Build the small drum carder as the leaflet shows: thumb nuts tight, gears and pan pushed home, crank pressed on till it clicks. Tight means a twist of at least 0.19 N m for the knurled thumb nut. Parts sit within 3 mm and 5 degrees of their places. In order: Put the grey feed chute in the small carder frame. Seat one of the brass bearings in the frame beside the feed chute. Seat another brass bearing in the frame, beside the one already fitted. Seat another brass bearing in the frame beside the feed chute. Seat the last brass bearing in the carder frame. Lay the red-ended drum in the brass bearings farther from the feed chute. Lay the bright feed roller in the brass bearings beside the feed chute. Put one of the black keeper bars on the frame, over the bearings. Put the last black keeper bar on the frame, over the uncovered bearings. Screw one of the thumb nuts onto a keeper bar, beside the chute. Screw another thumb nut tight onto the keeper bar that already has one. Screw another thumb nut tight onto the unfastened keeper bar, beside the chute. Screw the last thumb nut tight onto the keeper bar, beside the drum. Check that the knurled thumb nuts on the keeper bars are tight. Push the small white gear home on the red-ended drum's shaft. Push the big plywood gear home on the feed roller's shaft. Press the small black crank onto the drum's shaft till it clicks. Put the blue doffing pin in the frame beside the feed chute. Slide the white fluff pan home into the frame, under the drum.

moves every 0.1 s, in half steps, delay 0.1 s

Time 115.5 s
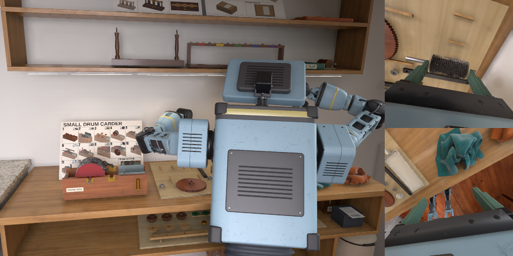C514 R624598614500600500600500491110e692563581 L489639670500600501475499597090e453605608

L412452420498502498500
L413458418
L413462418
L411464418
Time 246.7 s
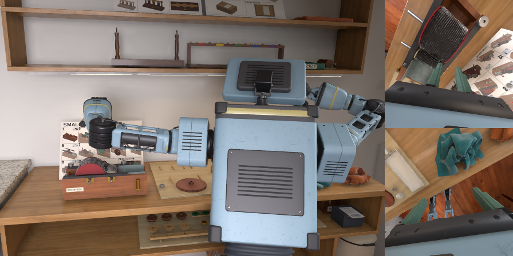C514 R624598614500600500600500491110e692562581 L401618607498600501439498579032e421578535

L625504516501476496500
L627508518500476498500
L629512518498476498500
L627514518499476496500
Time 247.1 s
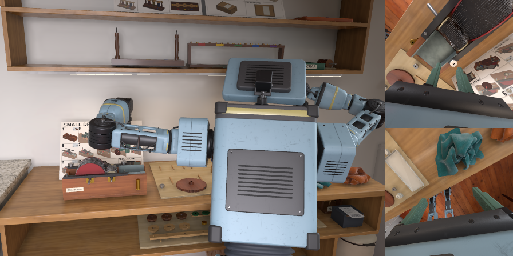C514 R624598614500600500600500491110e692562581 L428619611498600501425498566037e421578535

L627518516501476496500
L627520516500476498500
L626524514498476498500
L623526515498474498500
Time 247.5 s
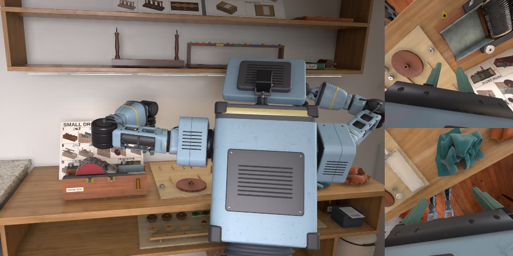C514 R624598614500600500600500491110e692562581 L455623614499600501414498551037e420580545

L623528515500474498500
L624528513500474498500
L624530511498472498500e532544611
L620532511500470498500
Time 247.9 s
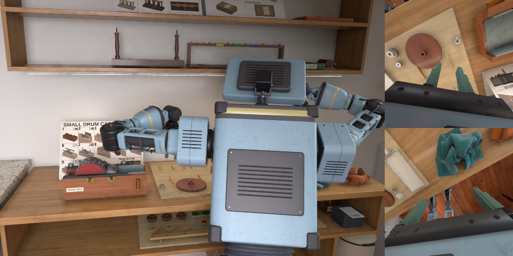C514 R624598614500600500600500491110e692562581 L482629618499600500406499533037e423589566

L620534509500470500500
L618536508498470500500
L618540508500466498500
L616546508500464498500
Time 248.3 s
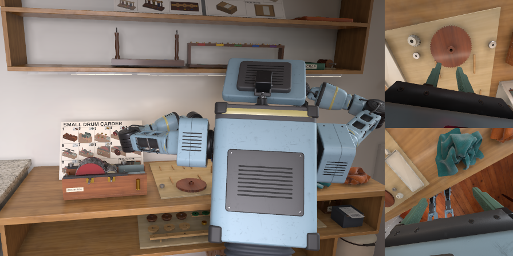C514 R624598614500600501600500491110e692562581 L508637620499600500401499511037e436599591

L609550505500464498500e585532574
L597554505500464500500e575516560
L568554504500468500500e552514537
L540548501500476498500e530524515
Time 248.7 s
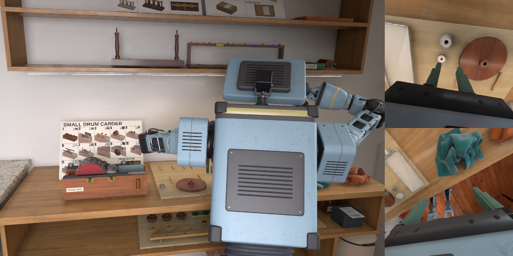C514 R624598614500600500600500491110e692562581 L530648621499600500401499484037e454606608

L516530501500486498500
L504510501
L500502500
L500502500
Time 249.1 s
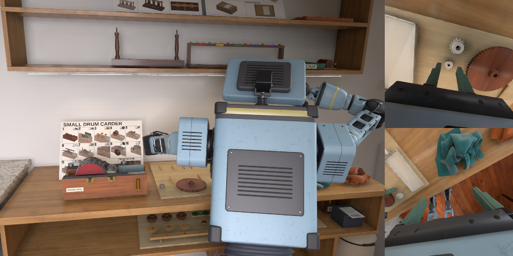C514 R624598614500600501600500491110e692562581 L534653622500600500403500475037e459610611

hold
L498500500500498500500
hold
L500500500
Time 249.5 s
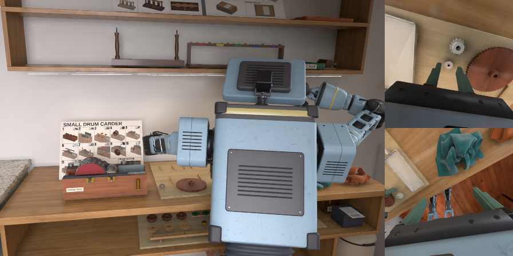C514 R624598614500600500600500491110e692562581 L534653622500600500403500474037e459610610

L500502500
L500514500
L500526500
L500530500
L500526500502500498500
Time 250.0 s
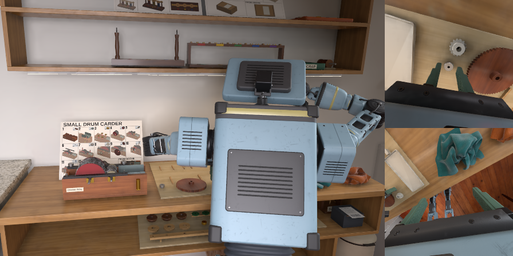C514 R624598614500600500600500491110e692562581 L534656622500600500403500475037e459612610

L500516500
L500506500500500500500
L500500500
hold
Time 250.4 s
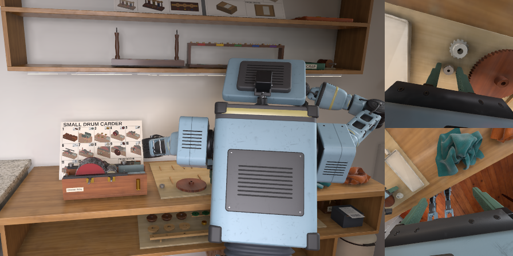C514 R624598614500600500600500491110e692562581 L533660622500600500403500474037e458613609

L500500500500500500463
L500500500
hold
hold
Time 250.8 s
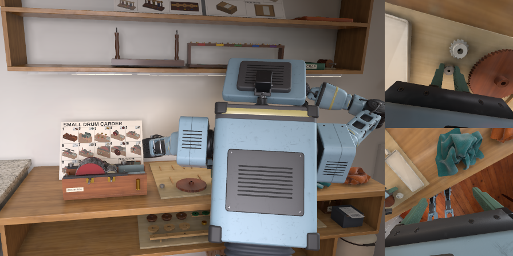C514 R624598614500600500600500491110e692562581 L534660622500600500403500474023e458613609

hold
hold
L498476500500492500500
L492450499500484500500
L469430493500468500500
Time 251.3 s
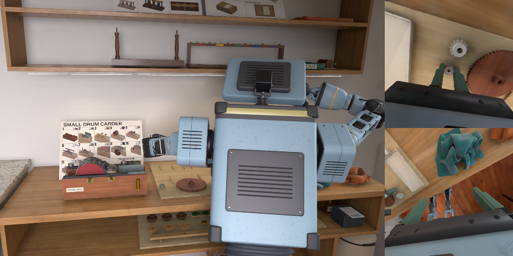C514 R624598614500600500600500491110e692562581 L533658622500600500404500472023e458613609

L442422482500454500500
L419422478500448500500
L405432473498448500500e418446435
L396440470498450502500
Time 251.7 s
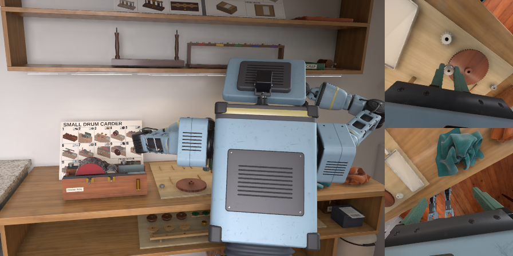C514 R624598614500600500600500491110e692562581 L522642618500600501417501444023e448605604

L392448467498450502500
L390454467498450500500
L388456468498450500500
L386458468498446502500
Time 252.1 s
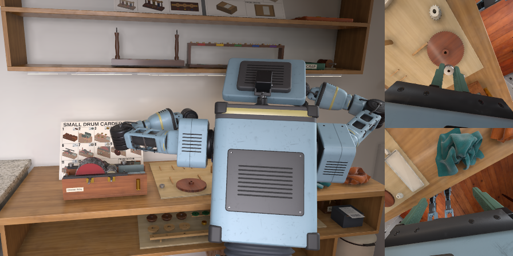C514 R624598614500600500600500491110e692562581 L496629610501600501448501415023e430593582

L386462466500442502500
L386468464500438502500
L388476464500436500500e492466361
L387482462500436500500e505470365
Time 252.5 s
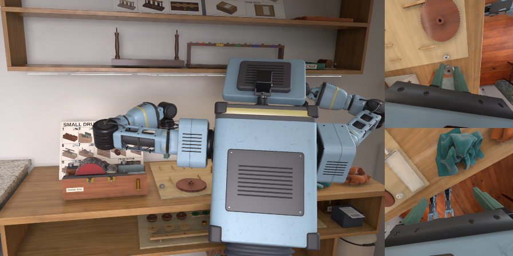C514 R624598614500600500600500491110e692562581 L471621602500600500490500400023e421583550

L385490460500436502500e516470375
L384498458500438502500e523478388
L386506458500442502500
L393518459500446502500
